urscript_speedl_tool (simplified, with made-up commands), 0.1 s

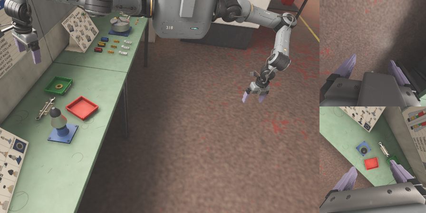R -540 572 823, -18 98 5, -82 -17 54, 94. L 625 852 909, 0 100 0, -100 0 -9, 94. Base. Camera 2043, 6 72 69, 100 -8 0

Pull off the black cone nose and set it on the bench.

right: speedl(in_tool([-0.001, -0.062, 0.058, 0.33, -0.09, -0.44]), a=5)
right: rq_move(0)
left: speedl(in_tool([0.000, 0.000, 0.000, 0.00, 0.00, 0.00]), a=5)
left: rq_move(0)
set_base([0.000, 0.000, 0.00])
